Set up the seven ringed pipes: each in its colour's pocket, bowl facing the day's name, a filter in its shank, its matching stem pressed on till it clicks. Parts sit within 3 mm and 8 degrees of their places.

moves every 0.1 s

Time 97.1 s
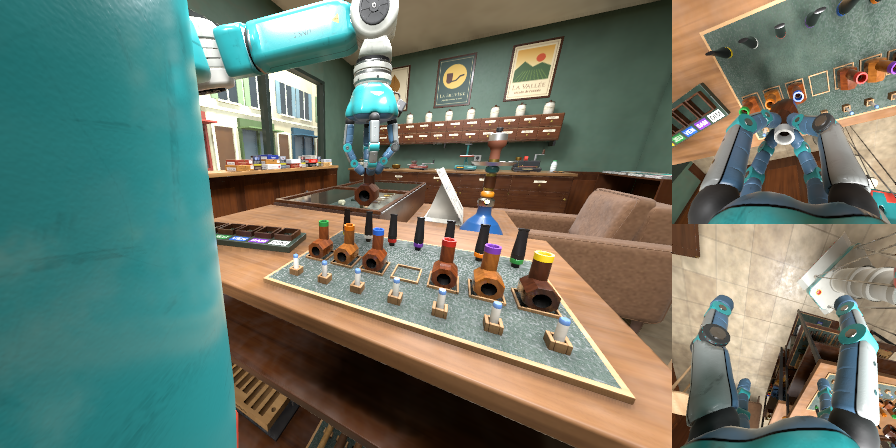C515 R602482199500600501447500585126t500427623i572500623m500572623r428500623e603451130 L518503356500600500600500501014t500514623i513500623m500486624r486500623e446459358 E558516

L456510531500497501500
L456510532500497500500
L455510532500496500500
L455511532500496500500
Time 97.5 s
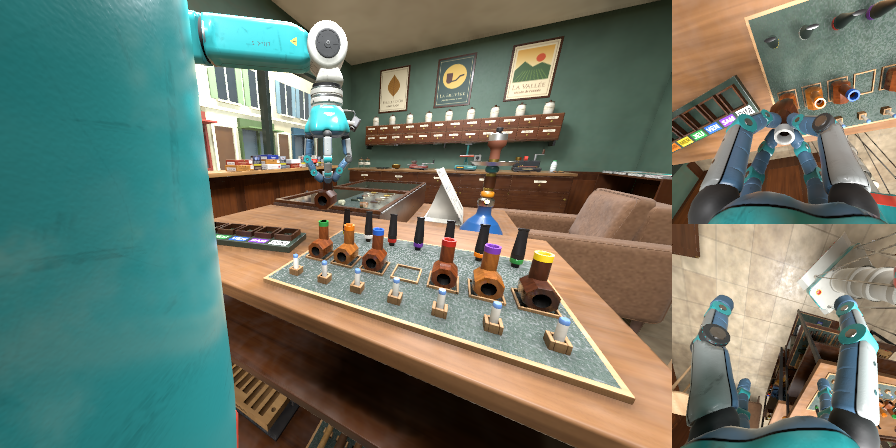C515 R602482199500600501447500585126t500427623i572500623m500572623r428500623e603451130 L499508369499600500600501506014t500514623i513500623m500486624r486500623e429452350 E558516

L456512531501497500500
L457514531501497500500
L460517529500496500500
L470519521500497500500
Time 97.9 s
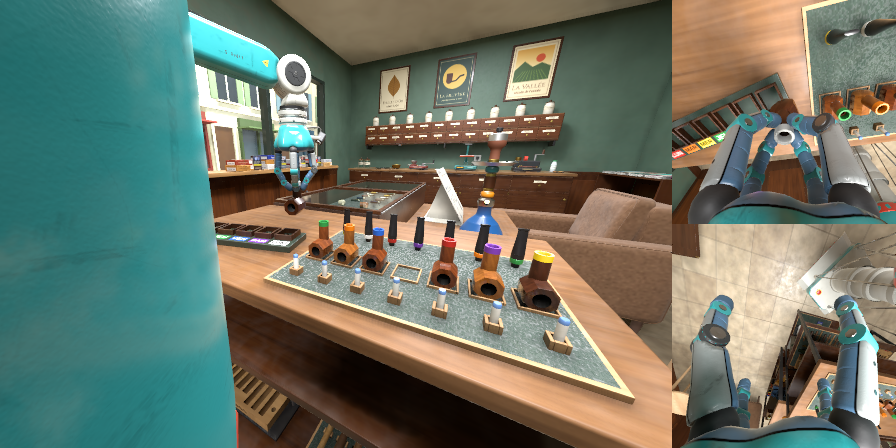C515 R602482199500600501447500585126t500427623i572500623m500572623r428500623e603451130 L481515383500600500599500511014t500514623i513500623m500486624r486500623e422446343 E558516

L482518513500498500500
L492511505
hold
hold
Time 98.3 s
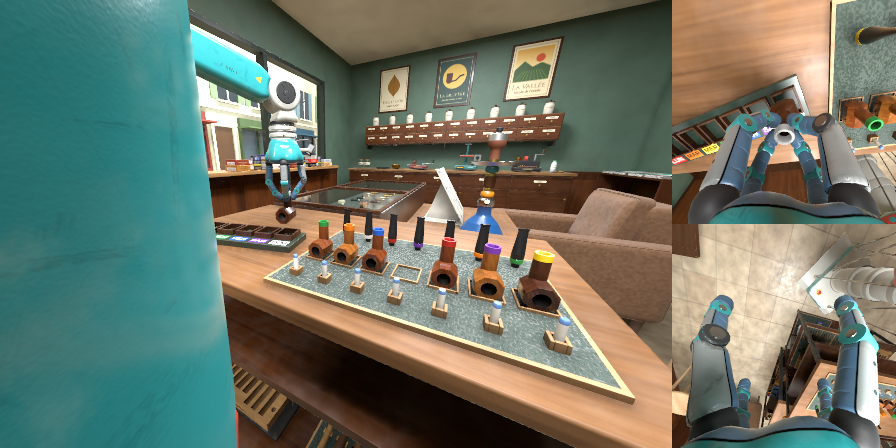C515 R602482199500600501447500585126t500427623i572500623m500572623r428500623e603451130 L476520386500600500599500513014t500514623i513500623m500486624r486500623e421446342 E558516

hold
hold
hold
L500498500
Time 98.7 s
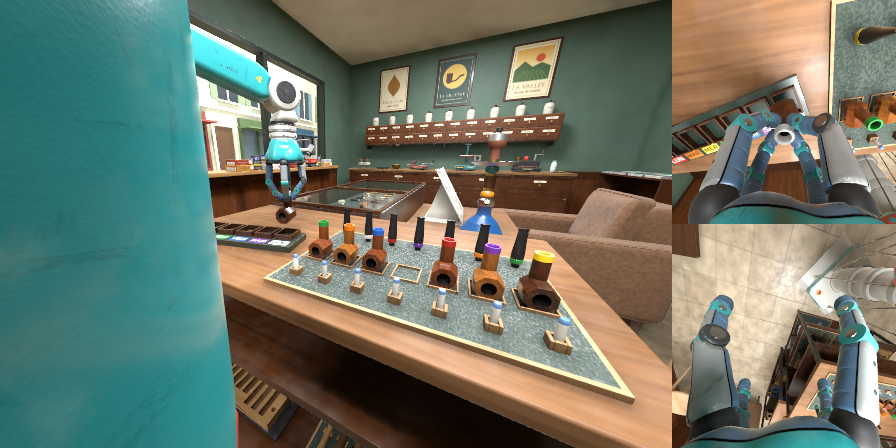C515 R602482199500600501447500585126t500427623i572500623m500572623r428500623e603451130 L476520386499600500599501513014t500514623i513500623m500486624r486500623e421446342 E558516

hold
hold
L500499500
hold
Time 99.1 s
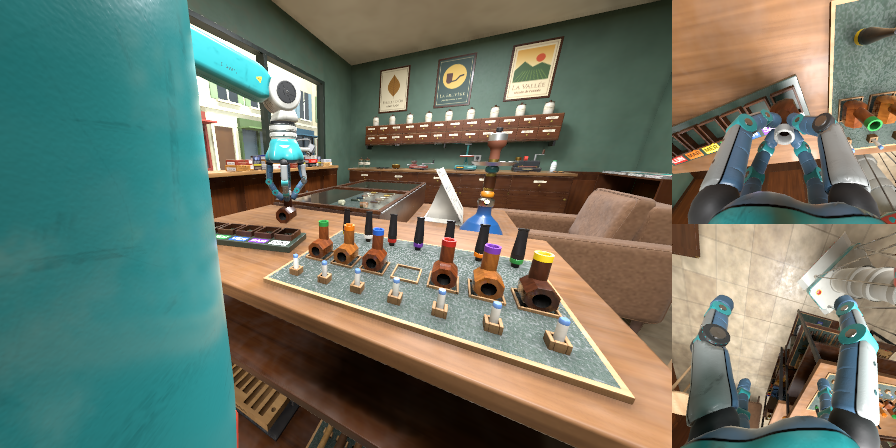C515 R602482199500600501447500585126t500427623i572500623m500572623r428500623e603451130 L476520386499600500599500513014t500514623i513500623m500486624r486500623e421446343 E558516

Li491500496r511500494
L500503499
L501510499499500501500
L501514499498500501500
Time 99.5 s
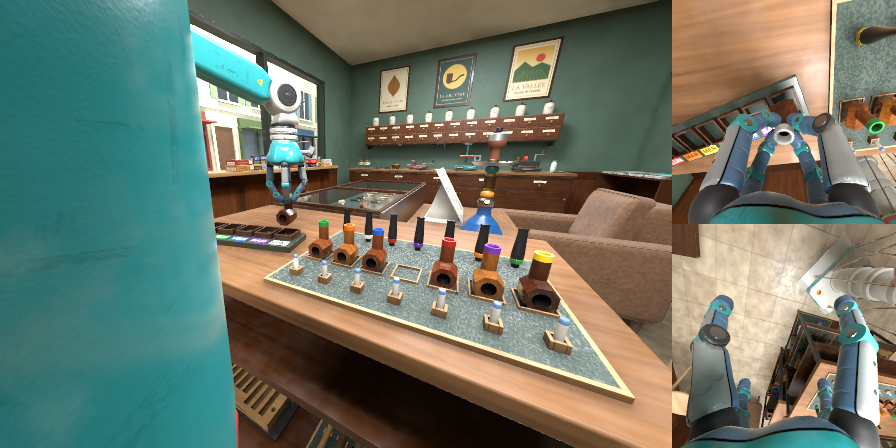C515 R602482199500600501447500585126t500427623i572500623m500572623r428500623e603451130 L476522386499600499599501513014t500514623i514500623m500486624r486500623e422447344 E558516

L500512500
L500509500
L500508499
L499508499
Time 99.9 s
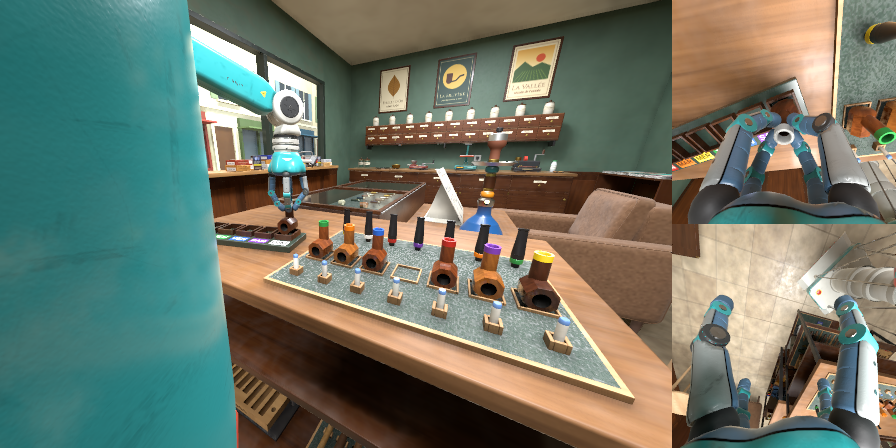C515 R602482199500600501447500585126t500427623i572500623m500572623r428500623e603451130 L476527386499600498599502513014t500514623i514500623m500486624r486500623e423449345 E558516

L499508499
L499505499
hold
L500499500
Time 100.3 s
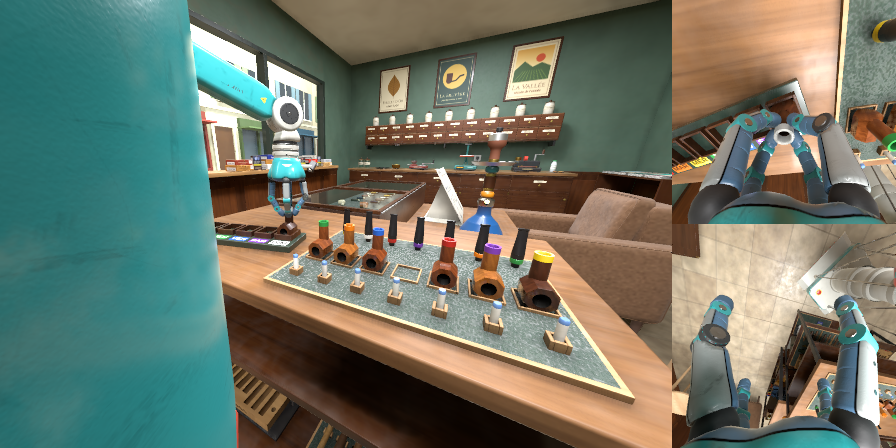C515 R602482199500600501447500585126t500427623i572500623m500572623r428500623e603451130 L476530386499600498599502513014t500514623i514500623m500486624r486500623e423449345 E558516

hold
hold
Lt500496499i495500498m500506498r505500498
Lt500499500i499500500m500501500r501500500
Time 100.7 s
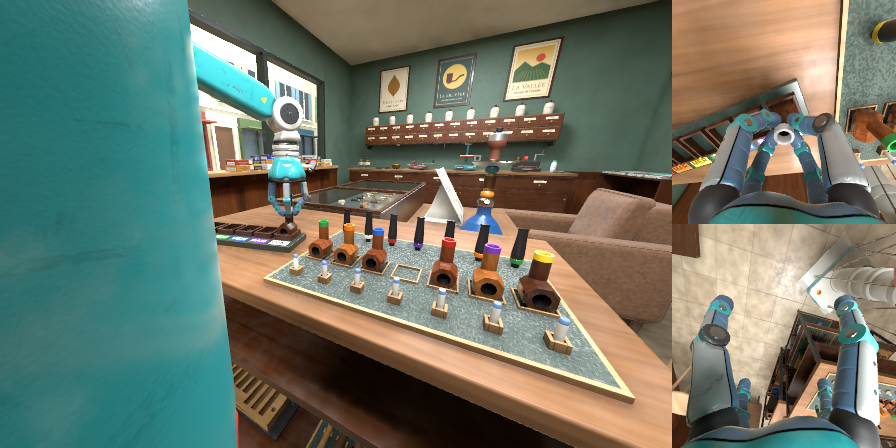C515 R602482199500600501447500585126t500427623i572500623m500572623r428500623e603451130 L476530386499600498599502513014t500514623i514500623m500486624r486500623e424450345 E558516

Lt500502500i502500500m500499500r499500500
Lt500503500i503500500m500497500r497500500
Lt500504499i504500499m500496499r496500499
Lt500505500i505500500m500494500r495500500
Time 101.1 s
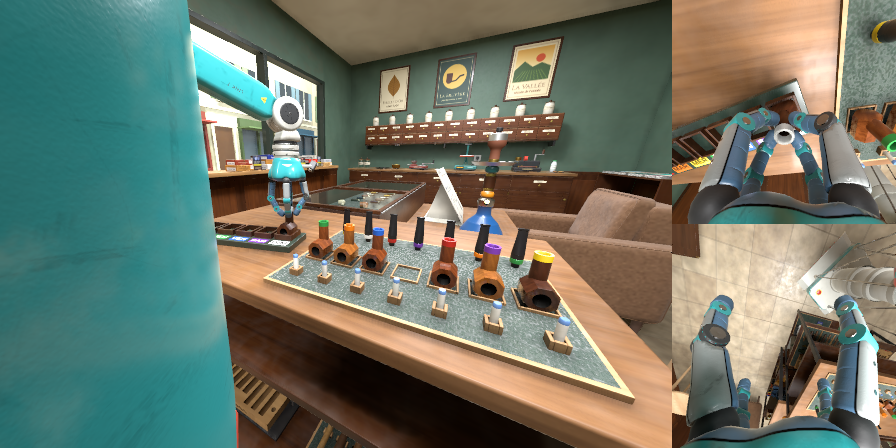C515 R602482199500600501447500585126t500427623i572500623m500572623r428500623e603451130 L476530386499600498599502513020t500517623i516500623m500484624r483500623e423449345 E558516

Lt500503500m500496499
Lr498500500
L499492500i501500500
L499480500
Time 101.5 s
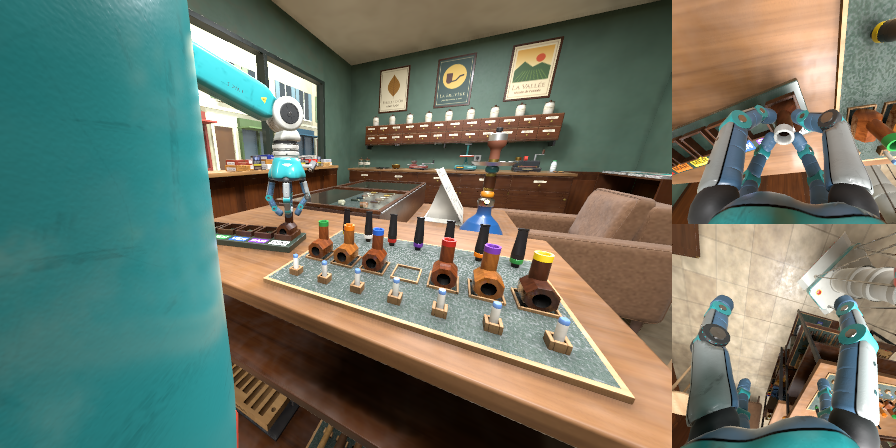C515 R602482199500600501447500585126t500427623i572500623m500572623r428500623e603451130 L476529386499600498599502513027t500520623i520500623m500480623r480500623e423449345 E558516

L506473495t500502500i502500500m500498500r498500500
L519473487500502500500
L531479479500503500500t500502500
L540487474500503500500
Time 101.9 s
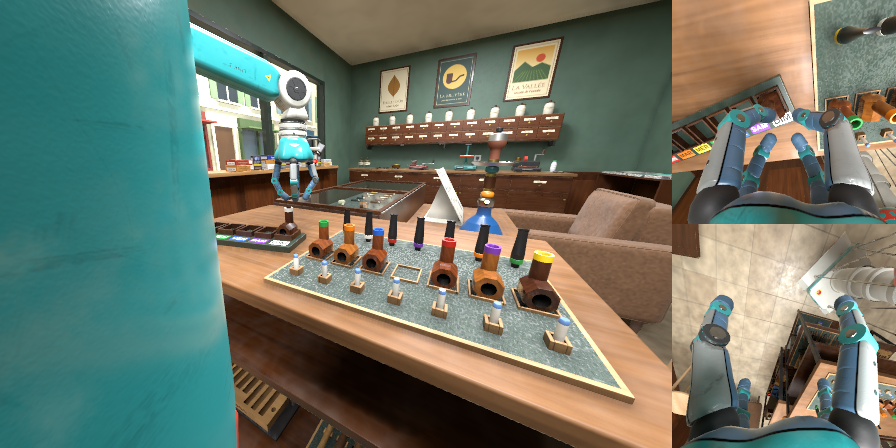C515 R602482199500600501447500585126t500427623i572500623m500572623r428500623e603451130 L484519381499600499599501511030t500522623i522500623m500478623r478500623e424449345 E558516

L544493471500502500500
L545497470500503500500
L546498470500503500500e529517519
L546498470500503500500
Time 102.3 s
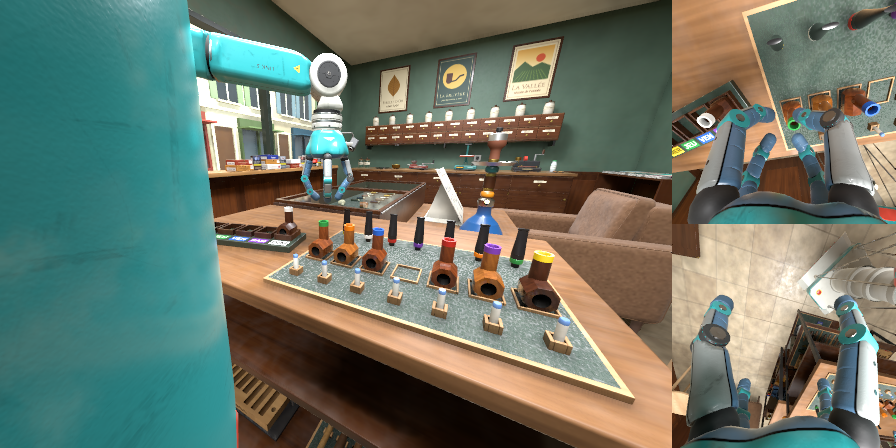C515 R602482199500600501447500585126t500427623i572500623m500572623r428500623e603451130 L503518368499600499600502507031t500522623i522500623m500478623r478500623e434456353 E558516

L546498470501503499500
L545499469500503499500
L545498470500502500500
L545498470500502500500
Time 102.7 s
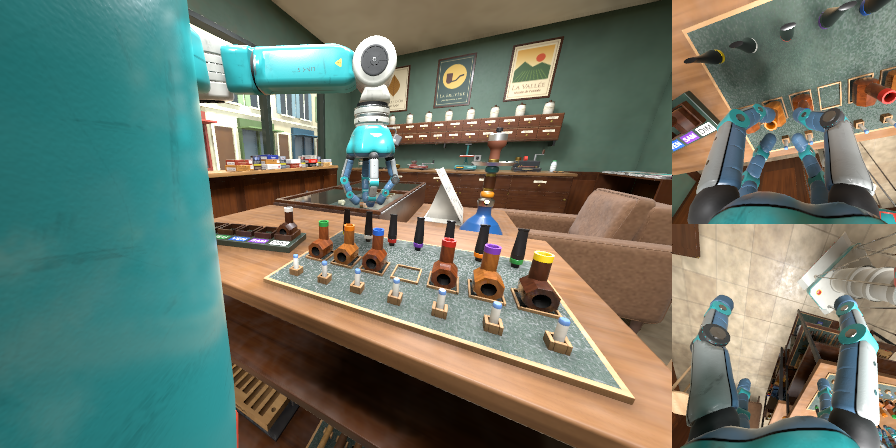C515 R602482199500600501447500585126t500427623i572500623m500572623r428500623e603451130 L524517355499600499600501503031t500522623i522500623m500478623r478500623e452464359 E558516

L545498471500503500500
L545498470500503499500
L546499470500503499500
L545499470501503500500e552506494
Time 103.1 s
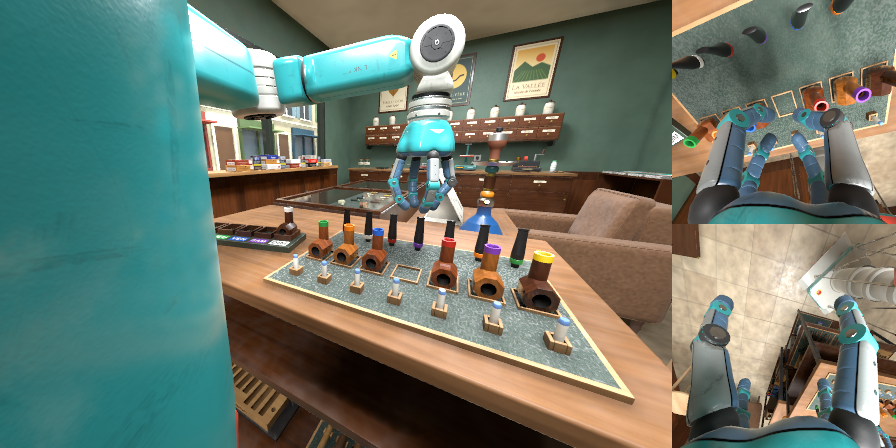C515 R602482199500600501447500585126t500427623i572500623m500572623r428500623e603451130 L543517343499600499600501499031t500522623i522500623m500478623r478500623e474469360 E558516

L545498470501503500500e551502489
L545498470500503499500
L545499470500503499500
L545500470500503499500
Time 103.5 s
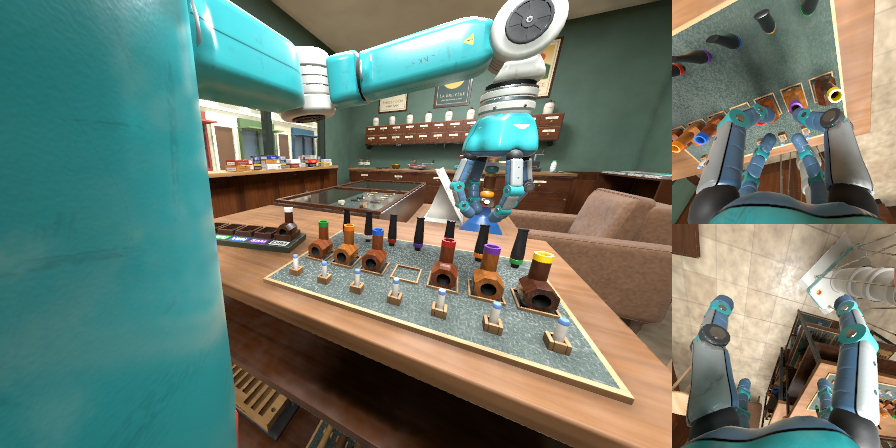C515 R602482199500600501447500585126t500427623i572500623m500572623r428500623e603451130 L563517330499600500600501494031t500522623i522500623m500478623r478500623e496471354 E558516

L539503474
L528506481500502499500
L516505489
L506502496
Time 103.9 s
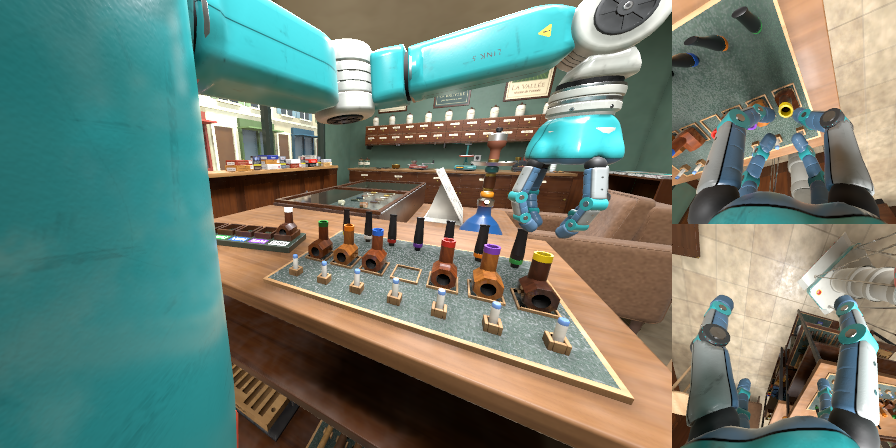C515 R602482199500600501447500585126t500427623i572500623m500572623r428500623e603451130 L576520322500600500600500491031t500522623i522500623m500478623r478500623e509472346 E558516

L500500499
hold
hold
hold
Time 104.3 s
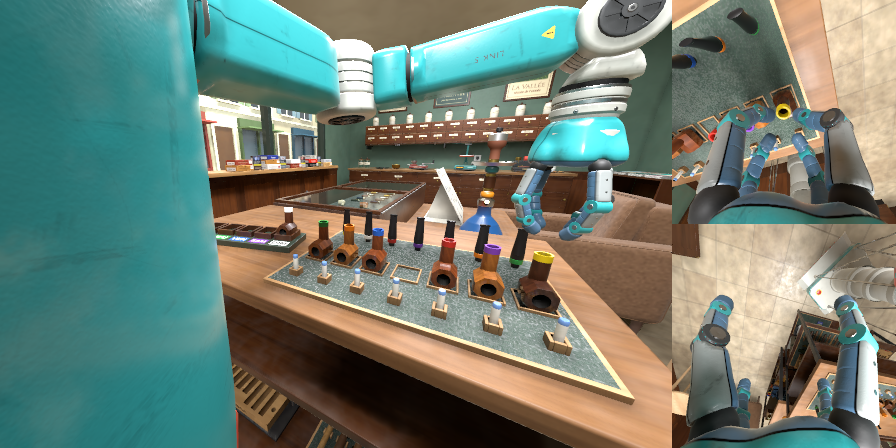C515 R602482199500600501447500585126t500427623i572500623m500572623r428500623e603451130 L577520322500600500600500491031t500522623i522500623m500478623r478500623e509472346 E558516

hold
hold
L498498500
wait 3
L499507499
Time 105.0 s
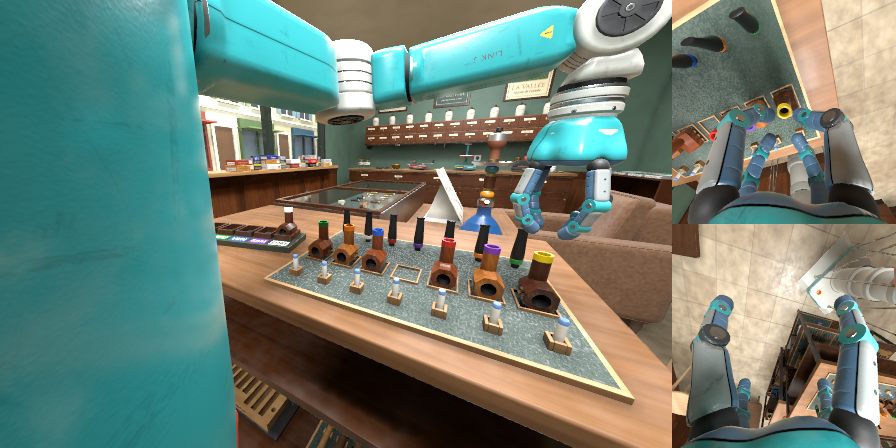C515 R602482199500600501447500585126t500427623i572500623m500572623r428500623e603451130 L576520322500600500600500491031t500522623i522500623m500478623r478500623e509472347 E558516

L499515499
L499522499
L500523500
L499519500
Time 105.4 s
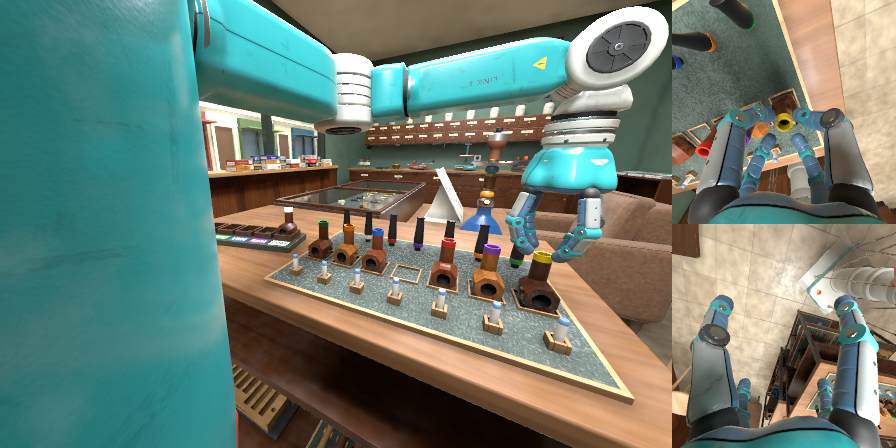C515 R602482199500600501447500585126t500427623i572500623m500572623r428500623e603451130 L576529322500600500600500491031t500522623i522500623m500478623r478500623e508477347 E558516

L499512499
L499506499
hold
hold
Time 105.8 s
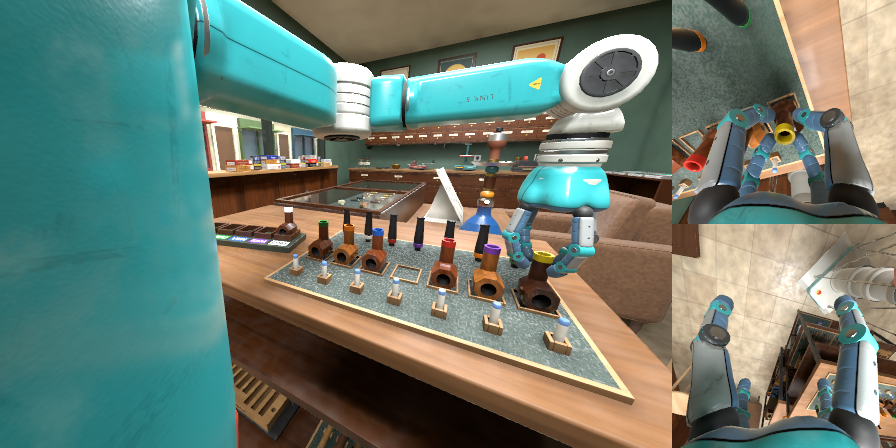C515 R602482199500600501447500585126t500427623i572500623m500572623r428500623e603451130 L576533322500600500600500491031t500522623i522500623m500478623r478500623e508479347 E558516

Lt500495500i496500500m500504500r504500500
Li495500500m500505500r505500500
Lt500494500i495500500r505500500
Lt500494500i495500500m500505500r505500500
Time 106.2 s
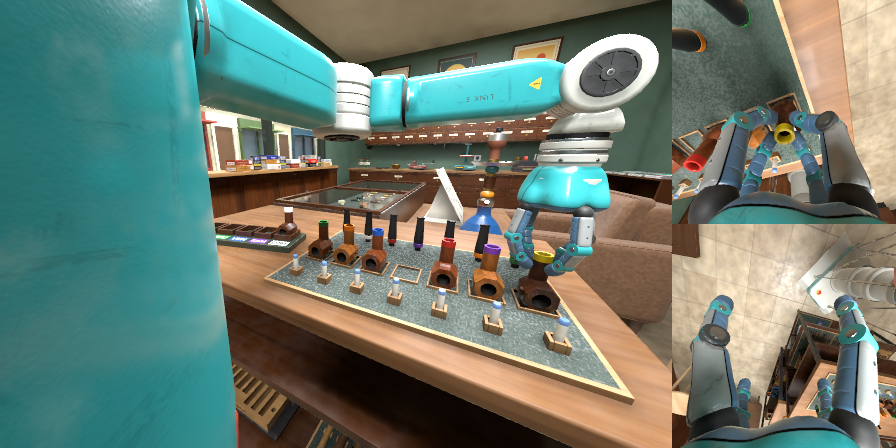C515 R602482199500600501447500585126t500427623i572500623m500572623r428500623e603451130 L576533322500600500600500491021t500516623i518500623m500482623r482500623e508479347 E558516

Lt500494500i495500500m500505500r505500500
Lt500494500i494500500m500505500r505500500
Lt500499500i494500500m500501500r505500500
Lt500497498i497500498m500503498r503500498
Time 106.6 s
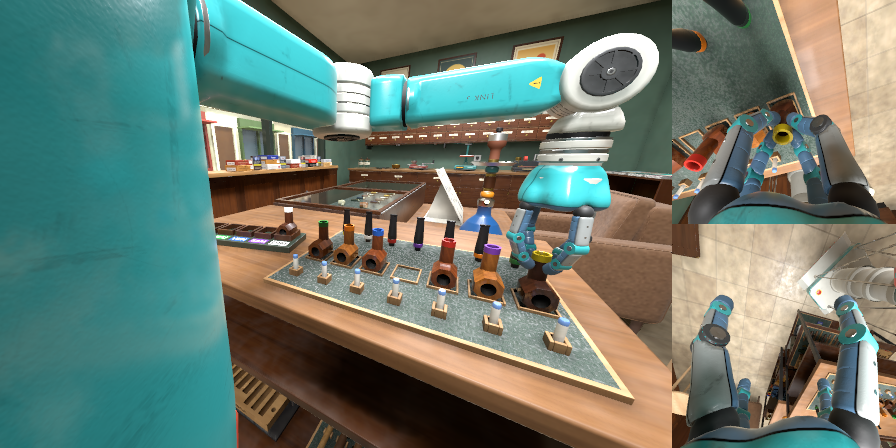C515 R602482199500600501447500585126t500427623i572500623m500572623r428500623e603451130 L576532322500600500600500491016t500514624i515500625m500484624r486500624e508479347 E558516

Lt500493496i492500495m500509495r508500495
Lt500491495i489500493m500512494r511500494
L499497499
L499491499t500492496
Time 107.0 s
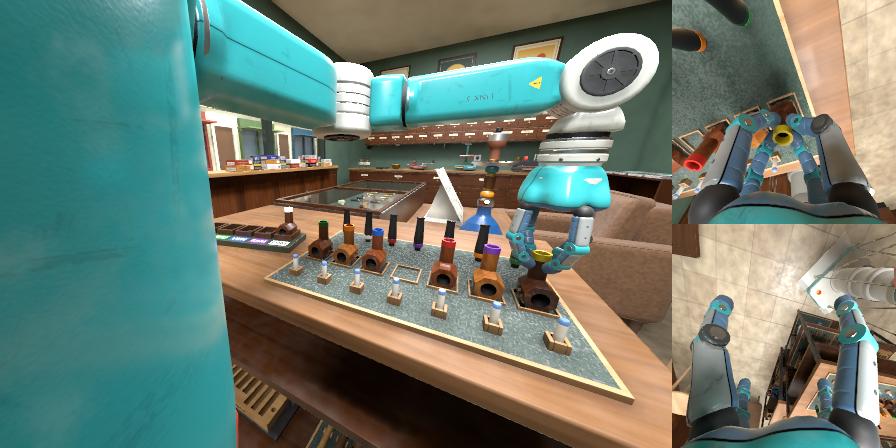C515 R602482199500600501447500585126t500427623i572500623m500572623r428500623e603451130 L576532321500600500600500491014t500512623i514500623m500485623r486500623e508479347 E558516

L500481500i490500495
L499468500
L498456500501499501500
L493449502500498500500
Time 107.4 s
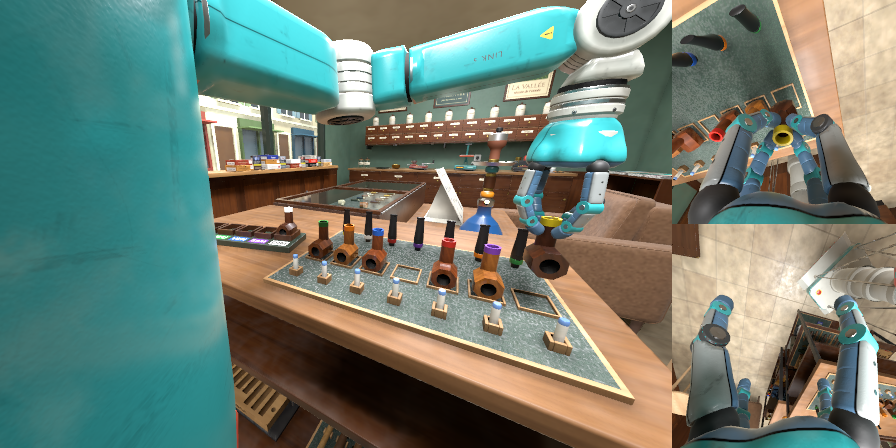C515 R602482199500600501447500585126t500427623i572500623m500572623r428500623e603451130 L576517322500600500600500492014t500512623i514500623m500485623r486500623e509473347 E558516

L486448506500498500500
L473457513
L462467519500498500500e466479517
L454482523e454481520
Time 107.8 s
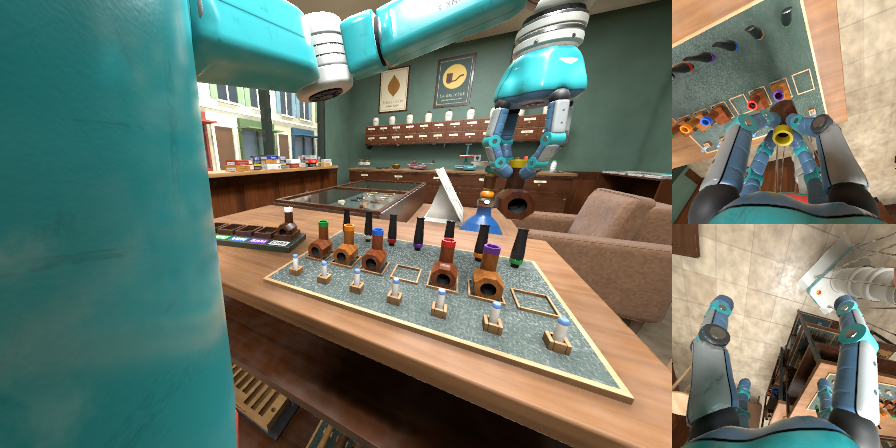C515 R602482199500600501447500585126t500427623i572500623m500572623r428500623e603451130 L564501328500600500600500495014t500512623i514500623m500485623r486500623e499463351 E558516

L451493524500498500500
L450500524500498501500
L450503525500498501500
L450503525
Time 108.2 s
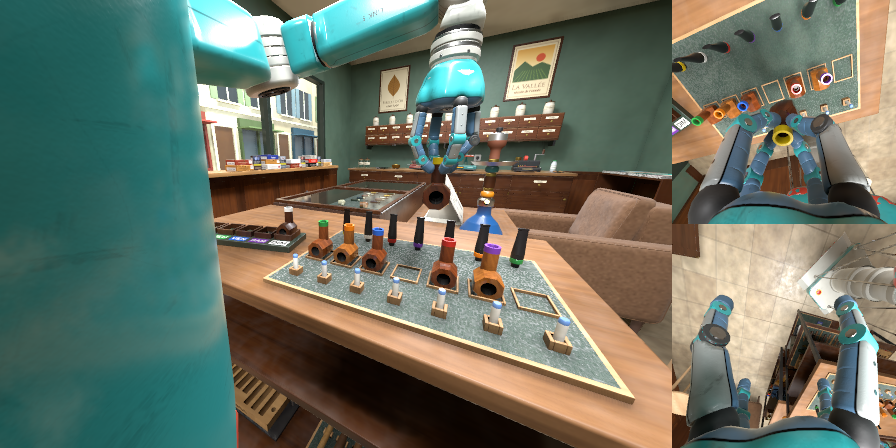C515 R602482199500600501447500585126t500427623i572500623m500572623r428500623e603451130 L542501339500600501600500498014t500512623i514500623m500485623r486500623e476460358 E558516

L450503525500499500500
L450503525500498500500
L450504525500498501500
L451503525500498500500
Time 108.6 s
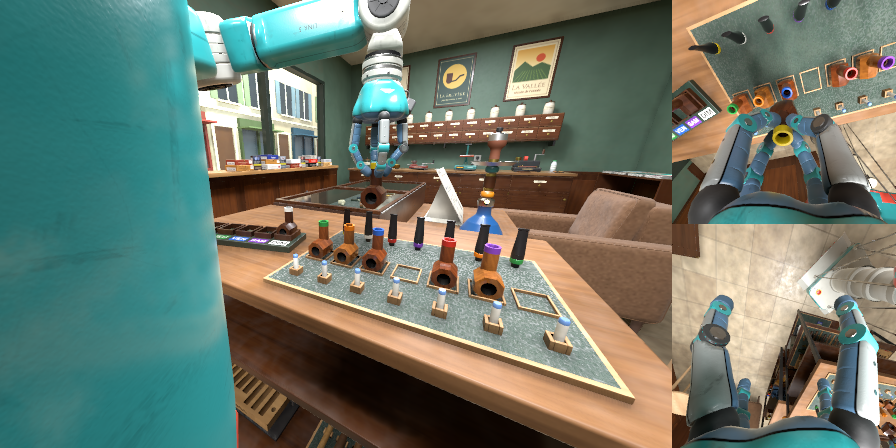C515 R602482199500600501447500585126t500427623i572500623m500572623r428500623e603451130 L521504350500600501600500500014t500512623i514500623m500485623r486500623e452457358 E558516

L451503525500498500500
L450503525
L450503525500498500500
L450503525500498500500
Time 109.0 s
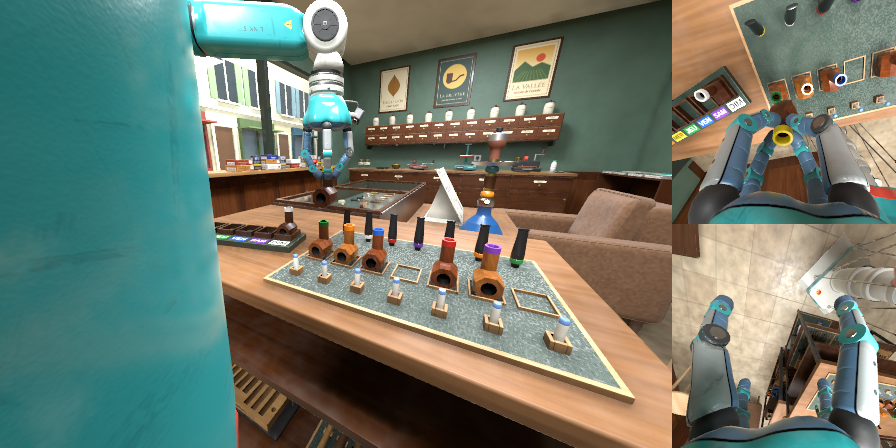C515 R602482199500600501447500585126t500427623i572500623m500572623r428500623e603451130 L499505361500600501600500503014t500512623i514500623m500485623r486500623e430451350 E558516

L451504525500498501500
L451503525500498500500
L451503526500498500500
L451503525500498500500
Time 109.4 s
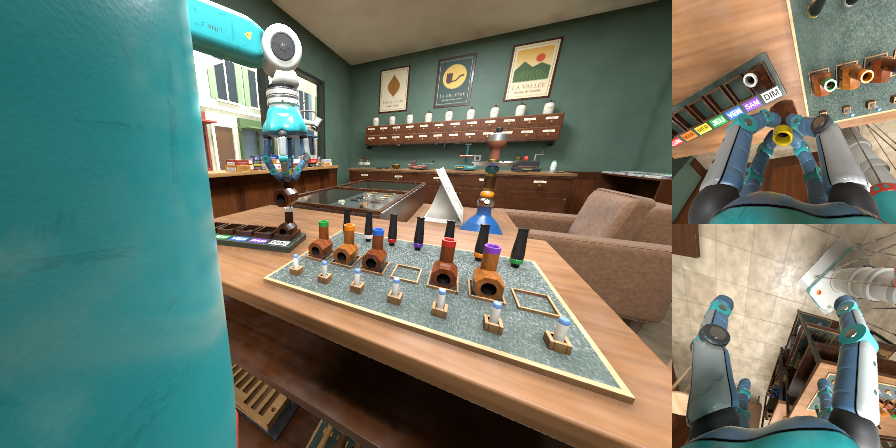C515 R602482199500600501447500585126t500427623i572500623m500572623r428500623e603451130 L478507372500600500600500506014t500512623i514500623m500485623r486500623e417443337 E558516

L451504525
L450504526500498500500e486495483
L450503526
L451503525501498500500
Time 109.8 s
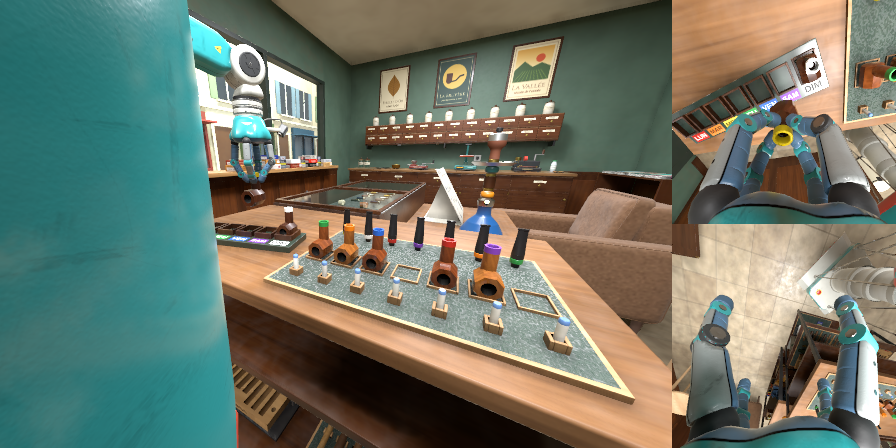C515 R602482199500600501447500585126t500427623i572500623m500572623r428500623e603451130 L457509383500600500600500508014t500512623i514500623m500485623r486500623e411440330 E558516

L451504525
L451504525500498500500
L451506525500498500500
L452512525501498501500
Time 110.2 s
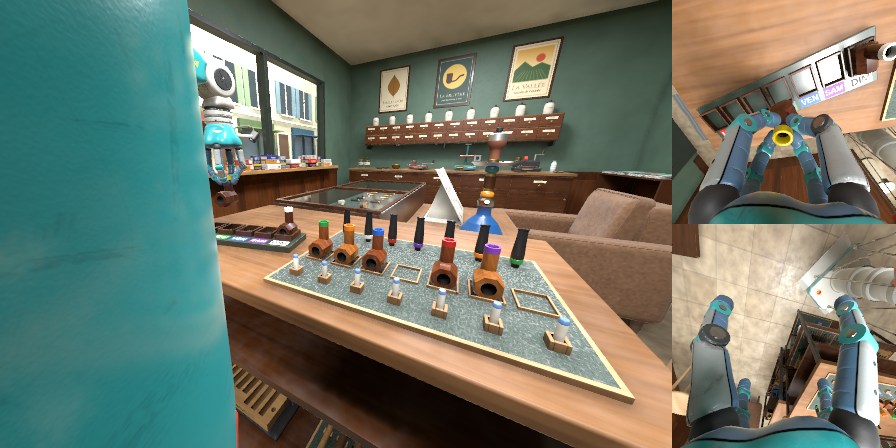C515 R602482199500600501447500585126t500427623i572500623m500572623r428500623e603451130 L435512394500600500599500511014t500512623i514500623m500485623r486500623e409440328 E558516

L456517523501498501500
L470521515
L484520508
L494512503
